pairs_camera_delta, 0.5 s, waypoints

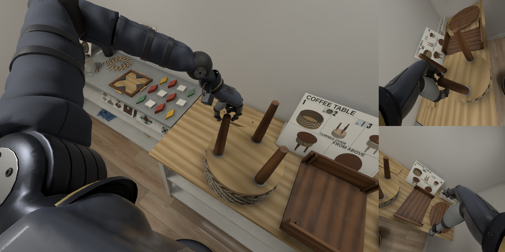R 478 76 184, 0 62 78, 60 -62 50, 96, tips 15 -12 123, 21 106 124, 4 106 125, -13 107 122, -28 104 102. L 128 -27 621, -1 62 78, -100 0 -1, 19, tips 15 -23 124, 15 -70 126, 7 -44 74, -10 -40 66, -21 -39 59. Base. Head 37 52. Camera 1642, 0 -62 -78

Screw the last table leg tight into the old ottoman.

R: position x=+0 y=+0 z=+0 thumb thumb_x=+0 thumb_y=+0 thumb_z=+0 | L: position x=+0 y=+1 z=-1 rotation rx=-0.2 ry=-20.0 rz=-25.3 grip=-1 thumb thumb_x=+0 thumb_y=+0 thumb_z=+0 index index_x=+0 index_y=+0 index_z=+0 middle middle_x=+0 middle_y=+0 middle_z=+0 ring ring_x=+0 ring_y=+0 ring_z=-1 little little_x=+1 little_y=+0 little_z=-1 | base forward=+0 left=+0 turn_left=+0.0 | head pan=-0.1 tilt=+0.0
